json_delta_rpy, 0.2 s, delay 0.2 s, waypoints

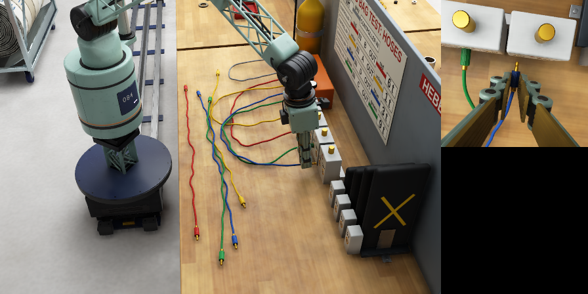R 1028 -167 859, 11 8 -99, 58 -82 0, 13. Base. Camera 1419 -1261 1895, -41 64 -65, 86 51 -4

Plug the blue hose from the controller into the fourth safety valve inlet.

{"arm": {"position": {"x": 6.9, "y": 4.1, "z": 0.0}, "rotation": {"roll": -0.1, "pitch": -0.1, "yaw": -0.2}, "grip": 0.00}, "base": {"forward": 0.1, "left": -0.1, "turn_left": 0.1}}
